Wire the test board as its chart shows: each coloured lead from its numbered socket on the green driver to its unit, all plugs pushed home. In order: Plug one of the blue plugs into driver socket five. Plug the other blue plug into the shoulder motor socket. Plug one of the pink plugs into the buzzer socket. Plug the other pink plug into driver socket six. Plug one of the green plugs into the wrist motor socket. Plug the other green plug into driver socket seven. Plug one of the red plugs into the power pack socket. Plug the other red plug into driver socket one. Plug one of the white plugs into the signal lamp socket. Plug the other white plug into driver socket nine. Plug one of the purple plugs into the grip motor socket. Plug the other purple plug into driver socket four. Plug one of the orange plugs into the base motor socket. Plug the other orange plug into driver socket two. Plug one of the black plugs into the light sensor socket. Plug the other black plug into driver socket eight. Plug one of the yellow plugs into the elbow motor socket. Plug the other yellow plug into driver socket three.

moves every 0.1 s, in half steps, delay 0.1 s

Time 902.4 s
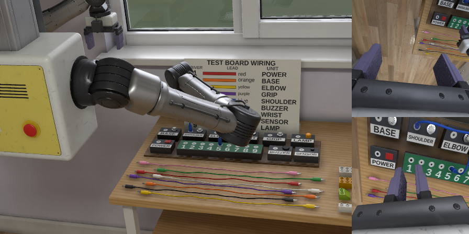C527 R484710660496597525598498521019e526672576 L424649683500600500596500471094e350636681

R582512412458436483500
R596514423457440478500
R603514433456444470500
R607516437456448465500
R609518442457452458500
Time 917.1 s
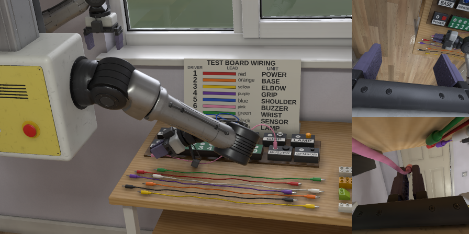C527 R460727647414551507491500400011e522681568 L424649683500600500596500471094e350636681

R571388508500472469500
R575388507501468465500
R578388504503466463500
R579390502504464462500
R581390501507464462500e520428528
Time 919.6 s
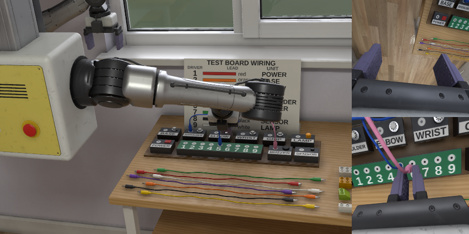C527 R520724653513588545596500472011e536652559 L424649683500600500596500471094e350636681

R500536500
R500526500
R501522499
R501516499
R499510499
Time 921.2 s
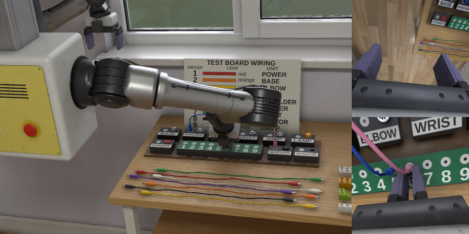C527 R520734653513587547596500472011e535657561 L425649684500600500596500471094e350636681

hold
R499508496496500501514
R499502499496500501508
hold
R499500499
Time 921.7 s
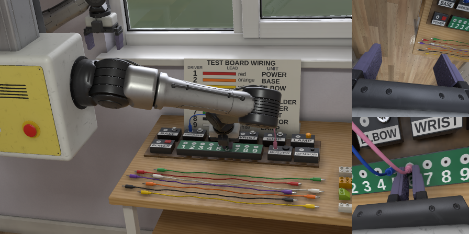C527 R520734653513588546596500472011e535657561 L425649683500600500596500471094e350636681

hold
hold
R500494497
R499484490
R498460473500498500500
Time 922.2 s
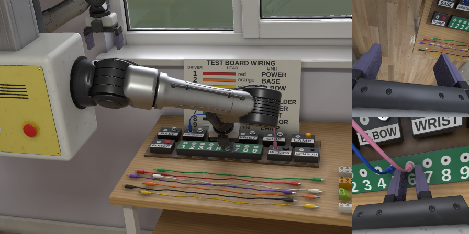C527 R520733651513588545596500472019e535656560 L424649683500600500596500471094e350636681

R501440456497492500500
R512442445487470501500
R524456445477448503500
R535470448473436502500
R544480450467434499500
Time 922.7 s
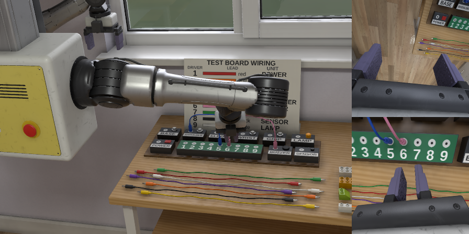C527 R524720638499594535600499505019e538643549 L425649683500600500596500471094e350636681

R548486452463436495500
R551490455462438490500
R555494456460442483500
R558498456459444476500
R558502456459448470500
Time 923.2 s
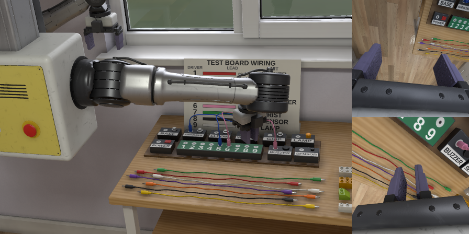C527 R539717626502600499581499558019e538641550 L425649683500600500596500471094e350636681

R559506457459450465500
R561510459460454458500
R559514460462458453500e500504517
R556520463464460448500e499510518
R558522467469464444500
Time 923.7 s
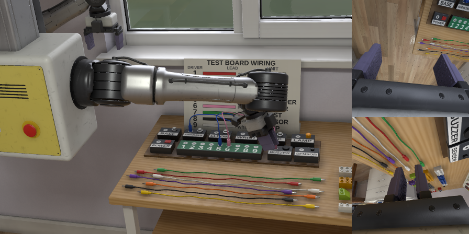C527 R555720615545586474550500586019e538643555 L425649683500600500596500471094e350636681

R554530469471468441500
R551536471474470441500
R545542477480478449500
R540546483489486463500
R527536490494492480500
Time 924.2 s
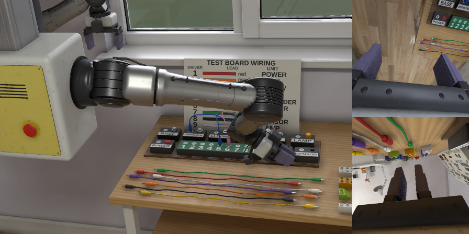C527 R568730608583550474530500595019e536652560 L424649683500600500596500471094e350636681

R514520494
R506508500
hold
hold
hold
R508502497
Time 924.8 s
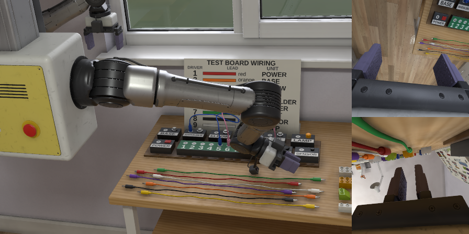C527 R569733607584547475528500596019e536654561 L425649683500600500596500471094e350636681

R520504494
R548510486501498499500
R569518478501496499500
R562528480500496500500
R538534490
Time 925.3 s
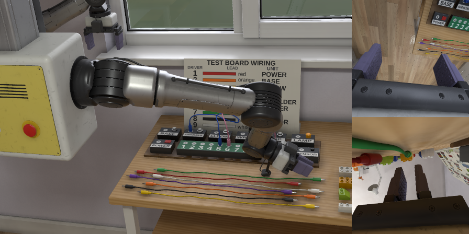C527 R582737604585547476527500596019e535655560 L425649683500600500596500471094e350636681

R514530497
R503518500
hold
hold
R501502499500500500481
hold
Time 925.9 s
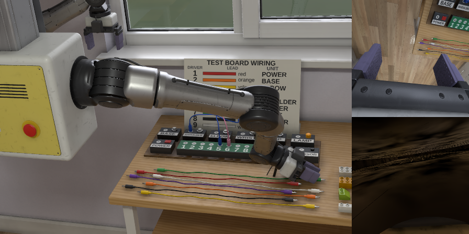C527 R584741603585547477526500597019e535657562 L424649683500600500596500471094e350636681

hold
hold
hold
hold
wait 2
R500494500
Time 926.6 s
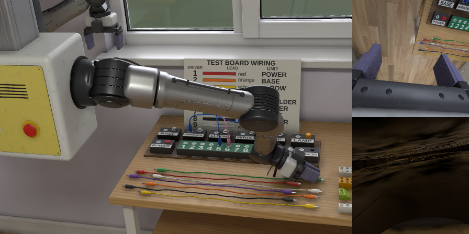C527 R584741603585547477526500597011e535657562 L425649683500600500596500471094e350636681

R499482501
R492454506501502504500
R482430510504504513500
R469410520510512530500
R456400530517522548500
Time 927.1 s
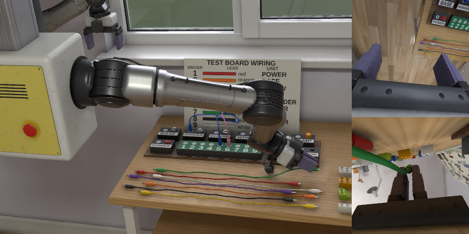C527 R580727605579557476530499595011e537648555 L424649683500600500596500471094e350636681

R442406541523528559500
R431418547527532561500
R422434553531536556500
R417448558534540554500
R415460563536544549500e503484511
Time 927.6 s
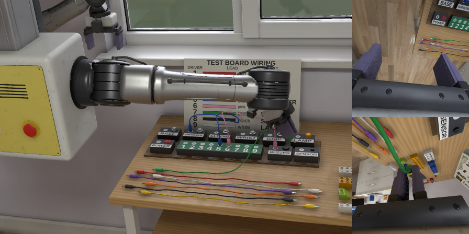C527 R561707618531593479558499581011e539638550 L425649683500600500596500471094e350636681

R414468567538546544500
R417476575540550537500
R423482581541554532500
R435486591541556527500
R450490599540558520500
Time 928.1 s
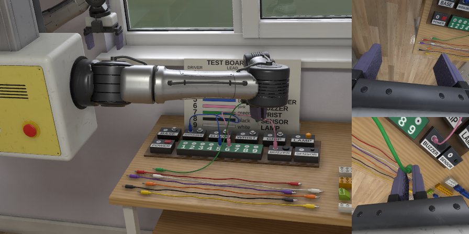C527 R541700638497599509589499546011e539638554 L425649683500600500596500471094e350636681

R462494606540562514500
R475500610538564510500
R486512608535566504500
R493530600531564500500
R496568572523552497500e486540557
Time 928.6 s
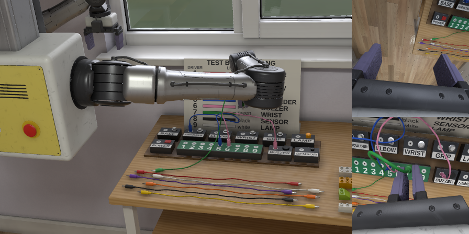C527 R535703666506591541599499488011e537645567 L425649683500600500596500471094e350636681

R497602540514536497500e485544544
R497604514507518499500
R497590503
R500564500
R500544500
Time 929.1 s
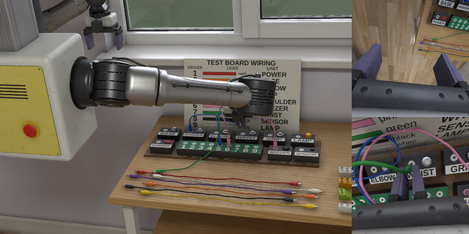C527 R534726671514588545596499472011e534655574 L424649683500600500596500471094e350636681

R500528500
R499522499
R500516500
R500512500
hold
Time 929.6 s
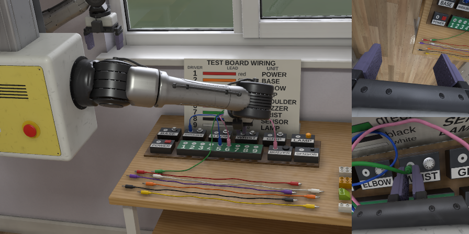C527 R534731671514588546596499472011e532658575 L425649684500600500596500471094e350636681

hold
hold
hold
hold
R497508497496500501500
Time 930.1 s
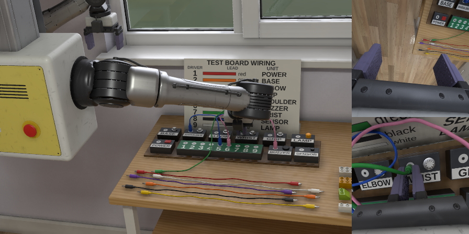C527 R534731671514588546596499472011e532658575 L425649684500600500596500471094e350636681

R499514496493500501500
R499516496490500504500
R499514496487500504500
R497516494486500503500
R496520493489500503500
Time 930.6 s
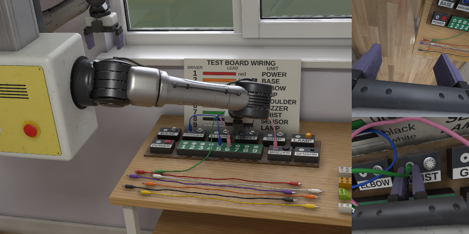C527 R534733671512591539596499472011e532658578 L425649684500600500596500471094e350636681

R496520493
R496518493
hold
R494518492494500500500
hold
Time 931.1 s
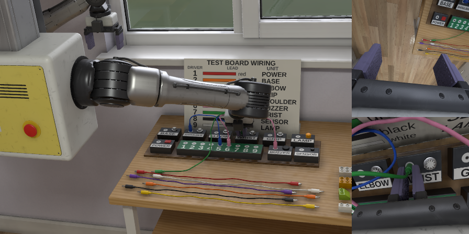C527 R534734671512592537596499472011e531659578 L425649684500600500596500471094e350636681

hold
R497510494496500501515
R497502497496500501509
hold
R500500500
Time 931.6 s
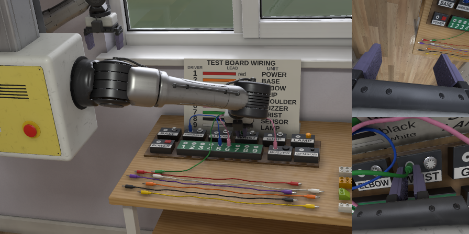C527 R534734670511593536596499472023e531659579 L424649683500600500596500471094e350636681

hold
R500496500
R497492497
R497482494
R497456489
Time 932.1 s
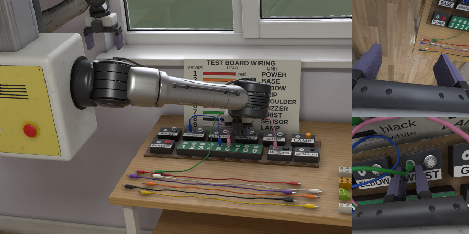C527 R534732670511593536596499472020e532658578 L424649683500600500596500471094e350636681

R497428483496502501500
R496402479483514506500e516452490
R493386476468526513500e511446508
R489380466456534521500
R481392448451538527500
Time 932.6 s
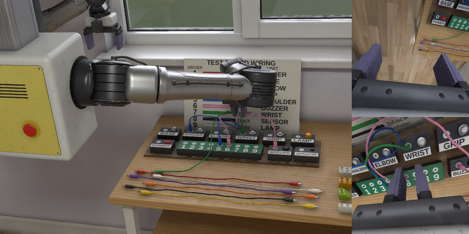C527 R532706663507599514590500456020e535646576 L425649684500600500596500471094e350636681

R469432421451540530500
R451474401452542534500
R426514410453542538500
R405538437458542543500
R391554465461542545500e492532514
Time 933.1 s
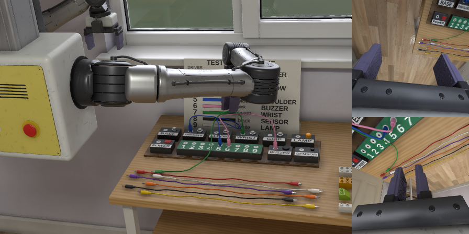C527 R517701642473593476567501426020e536645573 L425649683500600500596500471094e350636681

R388560485463542548500
R388566496469542551500
R390572500473542552500
R398578500478540551500
R409582500482538550500
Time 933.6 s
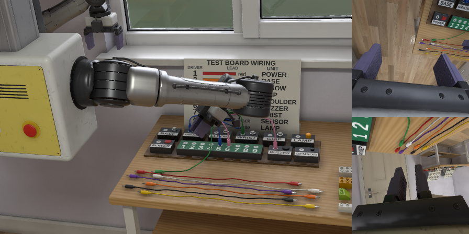C527 R488719640426562473535500406020e531660577 L425649683500600500596500471094e350636681

R429576500489528534500
R449566497496514518500
R470542499
R487522499
R496510499500502500500
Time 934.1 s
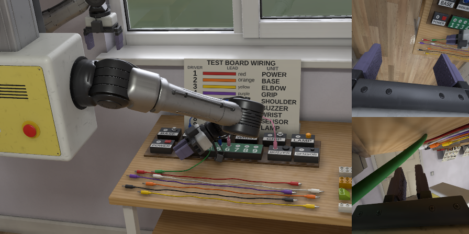C527 R476732640414547480522500403020e526672578 L424649683500600500596500471094e350636681

R499504499
hold
hold
R496500499
R486502494500506500500
R465506487500520503500
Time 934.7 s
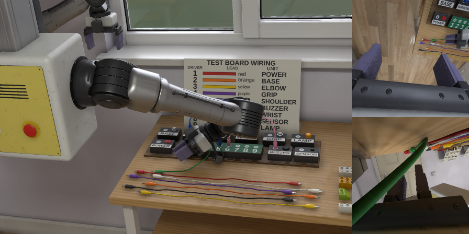C527 R475733640414547481521500402020e526672577 L425649683500600500596500471094e350636681

R445508482500534503500e510498453
R435514478499540504500e508502452
R441520480499536504500
R458524489500522503500
R476522496
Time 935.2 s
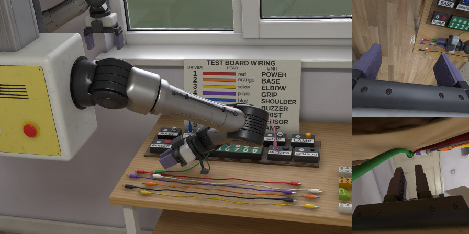C527 R461737635411544506493499400020e527674567 L424649683500600500596500471094e350636681

R492518500
R499512499
R501506499
R500502500
hold
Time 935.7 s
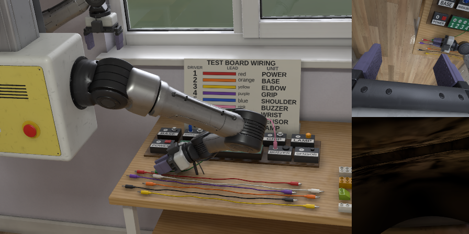C527 R459740634411544508491500400020e526676567 L425649683500600500596500471094e350636681

hold
hold
hold
R500500500500500500481
hold
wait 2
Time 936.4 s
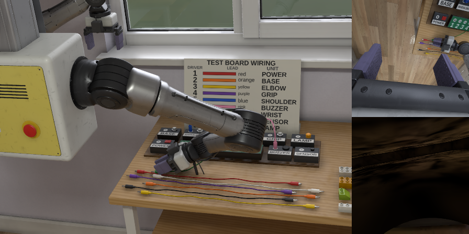C527 R459740634411544508491500400020e526676567 L425649683500600500596500471094e350636681

hold
hold
hold
hold
hold
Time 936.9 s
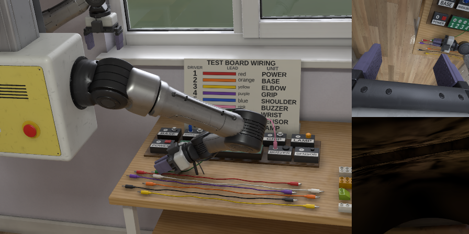C527 R459740634411544508491500400011e526676567 L425649683500600500596500471094e350636681

hold
hold
hold
hold
hold
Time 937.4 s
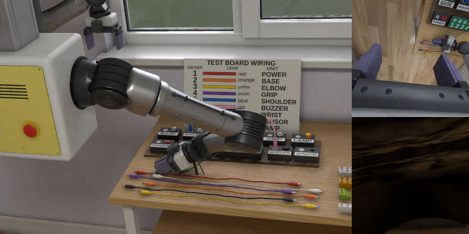C527 R459740634411544508491500400011e526676567 L425649683500600500596500471094e350636681

hold
hold
hold
hold
R501492501
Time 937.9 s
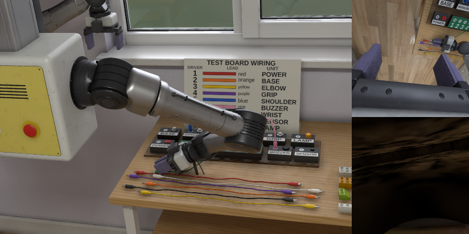C527 R459740634411544508491500400011e526676567 L425649683500600500596500471094e350636681

R504480501
R517456503
R531432506500496497500
R551410511500488486500
R564394515500480477500
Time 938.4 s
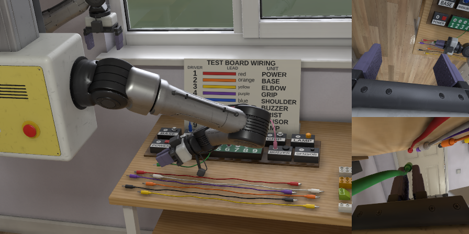C527 R464729635411546506493500400011e531666565 L424649683500600500596500471094e350636681

R572388518500472469500
R575390518501468465500e521428521
R576390517503466463500e517432520
R581390515505466463500
R583390512508466463500
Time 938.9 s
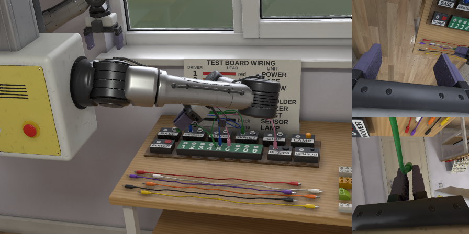C527 R483699640431571486520501402011e536648569 L425649683500600500596500471094e350636681

R586390512510466462500
R589392515513464462500
R593396519517464463500
R599404531520464463500
R603420543521462465500
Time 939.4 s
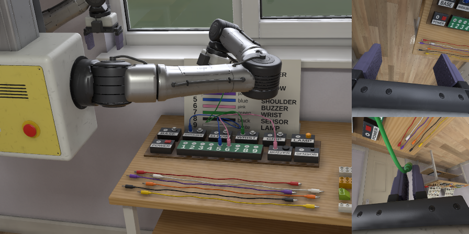C527 R508670644465592481550501413011e537636574 L425649683500600500596500471094e350636681

R604450569524462465500e492468548
R599486590527462465500
R584532600530460467500
R564574594532462470500
R538610566534464472500
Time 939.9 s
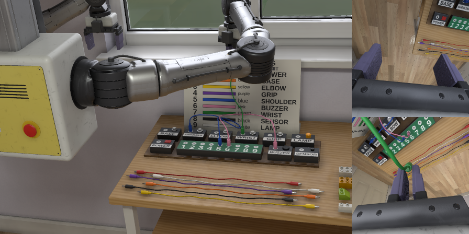C527 R533666665498600498577500436011e534634586 L425649684500600500596500471094e350636681

R516626530535464476500
R490626482534466480500
R471616444532468484500e519526395
R464606420530470487500e516510387
R464602414527474490500
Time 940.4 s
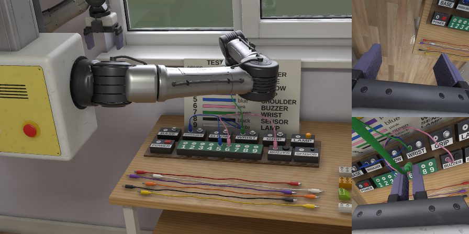C527 R533696664513594530592499461011e538643566 L424649683500600500596500471094e350636681

R469606427518482496500
R477608446508490500500
R490594473503496500500
R497574492
R499552499
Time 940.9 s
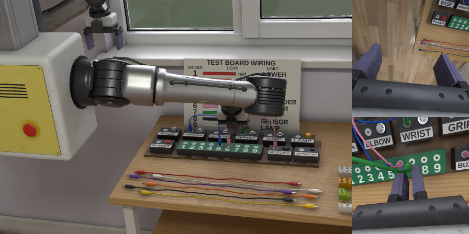C527 R527722650512590543596500472011e537649557 L424649683500600500596500471094e350636681

R500536500
R500526500
R499522499
R500516497
R501512499
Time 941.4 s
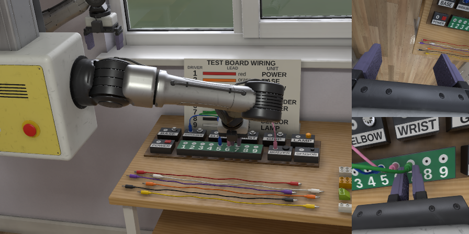C527 R527731650513590543596500472010e536652559 L424649683500600500596500471094e350636681

hold
hold
hold
R499508499499500501500
R499514499496500501500
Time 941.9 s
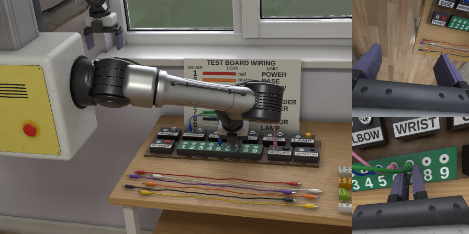C527 R527732650513590542596500472011e536652559 L425649683500600500596500471094e350636681

R499514499493500501500
R499512499493500501500
R497512497
R497512494
R497512494
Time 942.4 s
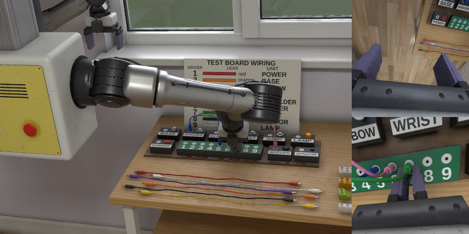C527 R527735649512591539596500472011e536654561 L425649684500600500596500471094e350636681

hold
hold
R497508497493500501500
R499504499487500504500e501494516
R497504497486500506500
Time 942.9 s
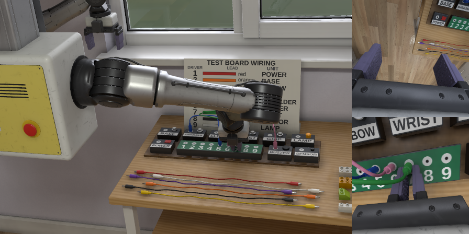C527 R527735649511593536596500472011e536653562 L425649684500600500596500471094e350636681

R499504496486500503500
R499506496486500503500
R497506494487498504500
R497506494492500503500
R497506494494500503500
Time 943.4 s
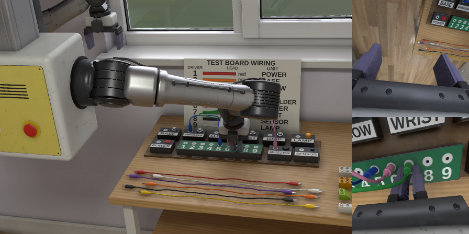C527 R527735649508596526596500472011e535653566 L425649684500600500596500471094e350636681

hold
hold
R497502497497500500515
R499500499497500500504
hold
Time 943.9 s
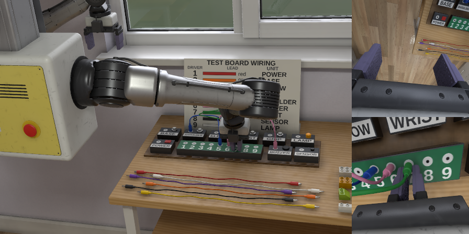C527 R527735649507597524596500472011e535653566 L425649684500600500596500471094e350636681

hold
hold
R501498501
R501490504506500497500
R501484507511500497500
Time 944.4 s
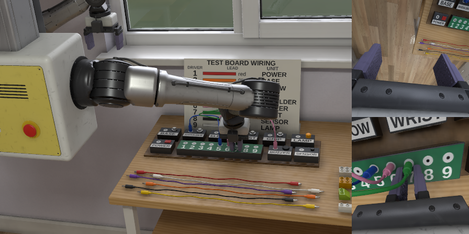C527 R527735649507597524596500472015e536653566 L425649683500600500596500471094e350636681

R501480507511500497500
R504480507511500497500
R503488506
hold
hold
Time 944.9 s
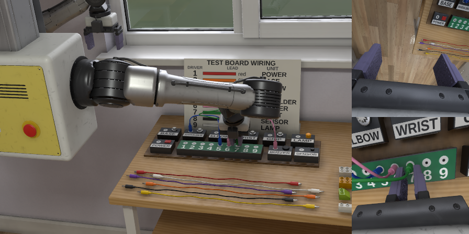C527 R528731651509594533596500472015e536652563 L424649683500600500596500471094e350636681

hold
R500500500500500500485
hold
hold
hold
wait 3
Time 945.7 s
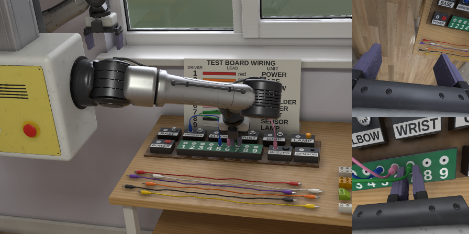C527 R528731651509594533596500472011e536652563 L425649683500600500596500471094e350636681

hold
R500504500
R501510499
R500516497
R499518496
R497520494
R496520493
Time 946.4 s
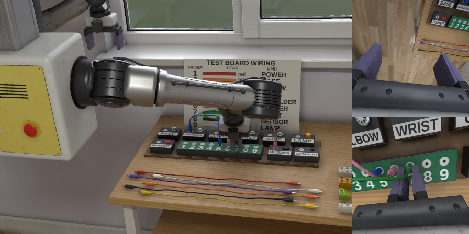C527 R528732651509594534596500472011e536652564 L425649684500600500596500471094e350636681

R497516494
hold
hold
R497508497497502500515
R499502499497502500508
R499500499
